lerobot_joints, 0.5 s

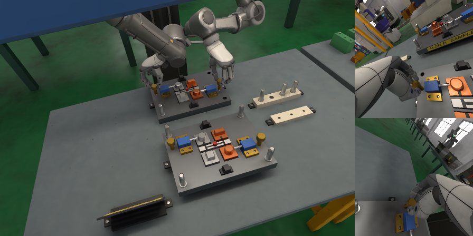R joints 88 22 -125 101 -78 70 29, 355 -136 81, 0 0 -100, -53 -85 0, 20, tips 15 31 135, 26 68 136, 7 68 135, -11 44 72. L joints 12 26 -62 124 -15 -107 87, 433 127 83, -1 1 -100, -91 -42 0, 19, tips 16 -32 134, 26 -67 135, 7 -68 135, -11 -43 71. Torso joints 871. Base. Camera 1077 -161 643, -67 9 -74, 26 96 -11
{"right_j1.pos": 87.6, "right_j2.pos": 22.0, "right_j3.pos": -125.0, "right_j4.pos": 100.8, "right_j5.pos": -77.9, "right_j6.pos": 69.6, "right_j7.pos": 28.8, "right_grip.pos": 19, "right_thumb_x.pos": 15.4, "right_thumb_y.pos": 31.4, "right_thumb_z.pos": 134.5, "right_index_x.pos": 25.6, "right_index_y.pos": 67.9, "right_index_z.pos": 135.7, "right_middle_x.pos": 6.8, "right_middle_y.pos": 67.6, "right_middle_z.pos": 135.2, "right_ring_x.pos": -10.7, "right_ring_y.pos": 43.6, "right_ring_z.pos": 71.6, "left_j1.pos": 12.4, "left_j2.pos": 25.8, "left_j3.pos": -62.0, "left_j4.pos": 123.8, "left_j5.pos": -15.1, "left_j6.pos": -106.6, "left_j7.pos": 87.0, "left_grip.pos": 18, "left_thumb_x.pos": 15.6, "left_thumb_y.pos": -32.4, "left_thumb_z.pos": 134.1, "left_index_x.pos": 25.9, "left_index_y.pos": -67.2, "left_index_z.pos": 135.3, "left_middle_x.pos": 6.5, "left_middle_y.pos": -68.0, "left_middle_z.pos": 135.3, "left_ring_x.pos": -10.8, "left_ring_y.pos": -43.5, "left_ring_z.pos": 71.1, "t1.pos": 871.1, "forward.pos": 0.0, "left.pos": 0.0, "turn_left.pos": 0.0}

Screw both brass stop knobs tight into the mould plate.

{"right_j1.pos": 81.7, "right_j2.pos": 33.2, "right_j3.pos": -121.2, "right_j4.pos": 98.1, "right_j5.pos": -64.9, "right_j6.pos": 62.7, "right_j7.pos": 43.5, "right_grip.pos": 0, "right_thumb_x.pos": 18.8, "right_thumb_y.pos": 64.6, "right_thumb_z.pos": 120.7, "right_index_x.pos": 22.6, "right_index_y.pos": 51.2, "right_index_z.pos": 129.7, "right_middle_x.pos": 5.7, "right_middle_y.pos": 51.9, "right_middle_z.pos": 128.6, "right_ring_x.pos": -10.7, "right_ring_y.pos": 43.6, "right_ring_z.pos": 66.3, "left_j1.pos": 17.3, "left_j2.pos": 43.1, "left_j3.pos": -67.4, "left_j4.pos": 130.2, "left_j5.pos": -2.6, "left_j6.pos": -78.3, "left_j7.pos": 67.1, "left_grip.pos": 1, "left_thumb_x.pos": 17.8, "left_thumb_y.pos": -58.3, "left_thumb_z.pos": 124.3, "left_index_x.pos": 23.7, "left_index_y.pos": -56.6, "left_index_z.pos": 131.3, "left_middle_x.pos": 5.6, "left_middle_y.pos": -54.7, "left_middle_z.pos": 129.4, "left_ring_x.pos": -10.8, "left_ring_y.pos": -43.5, "left_ring_z.pos": 66.4, "t1.pos": 870.0, "forward.pos": -0.1, "left.pos": -0.1, "turn_left.pos": 0.0}
